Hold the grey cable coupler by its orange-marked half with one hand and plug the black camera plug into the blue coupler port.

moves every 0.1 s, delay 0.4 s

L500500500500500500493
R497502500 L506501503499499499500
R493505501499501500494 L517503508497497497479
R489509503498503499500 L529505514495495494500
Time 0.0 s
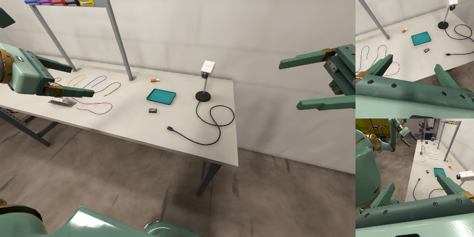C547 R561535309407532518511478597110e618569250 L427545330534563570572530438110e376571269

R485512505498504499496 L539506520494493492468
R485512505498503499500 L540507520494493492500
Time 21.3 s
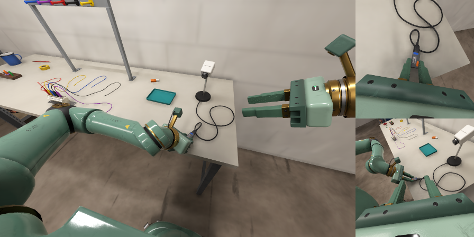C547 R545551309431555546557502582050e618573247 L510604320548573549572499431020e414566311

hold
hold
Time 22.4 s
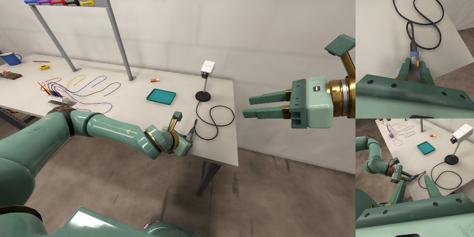C547 R545552309433558547558500582050e619571247 L510607320548572550572500431026e414568309

L500500500500500500490
L500499499500500500480
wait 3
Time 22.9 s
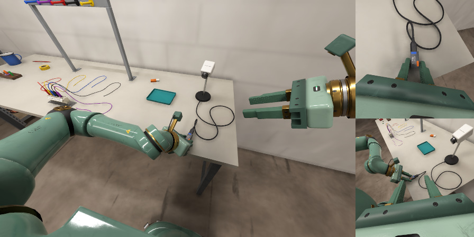C547 R545552309433558547558500582050e619571247 L510607320548572550572500431020e414568309

hold
hold
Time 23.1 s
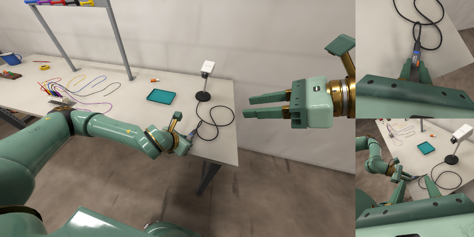C547 R545552309433558547558500582050e619571247 L510607320548572550572500431020e414568309

L499490501
L499480502499501501500
L499473505498501503500
L499470509497502504500
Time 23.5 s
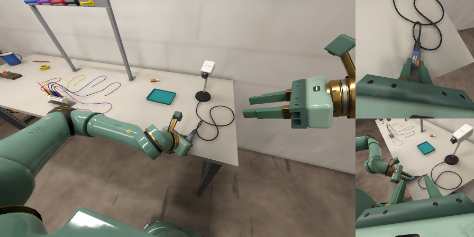C547 R545552309433558547558500582050e619571247 L510607320548572550572500431020e414568309

L499472513496503505500
L498477516495503506500
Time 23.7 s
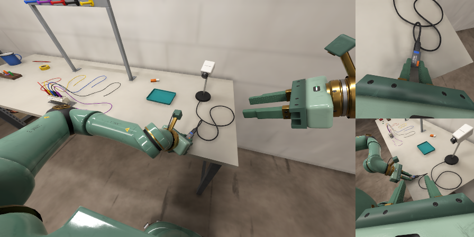C547 R545552309433558547558500582050e619571247 L510604320548572550572500431020e414567310

L498487518494504507500
L498499518494504507500
